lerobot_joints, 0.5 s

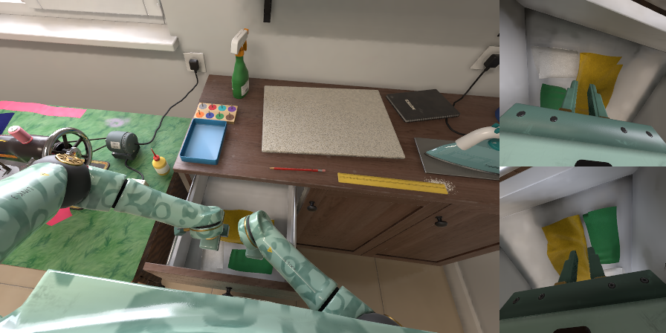R joints 14 -4 -51 74 150 92 115, 329 16 665, 15 -1 -99, -99 1 -15, 20. L joints 57 27 -116 91 -164 65 168, 337 146 663, 17 2 -99, 99 1 17, 20. Torso joints 365. Base. Head 8 56. Camera 127 10 1389, 55 8 -83, 14 -99 0
{"right_j1.pos": 13.6, "right_j2.pos": -4.0, "right_j3.pos": -50.6, "right_j4.pos": 73.8, "right_j5.pos": 149.6, "right_j6.pos": 91.7, "right_j7.pos": 114.5, "right_grip.pos": 18, "left_j1.pos": 57.1, "left_j2.pos": 27.1, "left_j3.pos": -116.3, "left_j4.pos": 91.3, "left_j5.pos": -164.1, "left_j6.pos": 65.2, "left_j7.pos": 167.9, "left_grip.pos": 18, "t1.pos": 364.9, "forward.pos": 0.0, "left.pos": 0.0, "turn_left.pos": 0.0, "pan.pos": 8.0, "tilt.pos": 56.0}

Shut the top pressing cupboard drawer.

{"right_j1.pos": 13.9, "right_j2.pos": -4.2, "right_j3.pos": -50.5, "right_j4.pos": 73.3, "right_j5.pos": 149.7, "right_j6.pos": 91.5, "right_j7.pos": 114.5, "right_grip.pos": 18, "left_j1.pos": 57.2, "left_j2.pos": 27.1, "left_j3.pos": -116.1, "left_j4.pos": 91.2, "left_j5.pos": -164.1, "left_j6.pos": 65.0, "left_j7.pos": 167.7, "left_grip.pos": 18, "t1.pos": 364.9, "forward.pos": 0.0, "left.pos": 0.2, "turn_left.pos": 0.0, "pan.pos": 8.1, "tilt.pos": 55.9}
